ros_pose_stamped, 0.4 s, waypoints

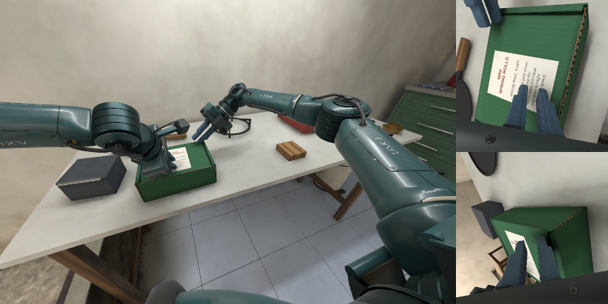R 588 -81 99, -6 77 -64, -4 -64 -77, 16. L 483 14 96, 52 -24 -82, -85 -2 -53, 14. Base. Head -19 36. Camera 111 -28 374, 77 -27 -58, -33 -94 0
right_pose: {position: {x: 0.5877, y: -0.0815, z: 0.0988}, orientation: {x: -0.904, y: 0.003, z: 0.037, w: 0.425}}
right_gripper: {position: 0.0156}
left_pose: {position: {x: 0.4833, y: 0.0143, z: 0.0955}, orientation: {x: -0.657, y: 0.691, z: -0.279, w: 0.112}}
left_gripper: {position: 0.0137}
base: {forward: 0.0000, left: 0.0000, turn_left: 0.000}
head: {pan: -0.336, tilt: 0.621}

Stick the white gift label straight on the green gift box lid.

right_pose: {position: {x: 0.5875, y: -0.0805, z: 0.0972}, orientation: {x: -0.905, y: 0.003, z: 0.038, w: 0.423}}
right_gripper: {position: 0.0163}
left_pose: {position: {x: 0.4846, y: -0.0313, z: 0.1015}, orientation: {x: -0.657, y: 0.692, z: -0.279, w: 0.109}}
left_gripper: {position: 0.0141}
base: {forward: 0.0001, left: -0.0002, turn_left: 0.000}
head: {pan: -0.325, tilt: 0.621}
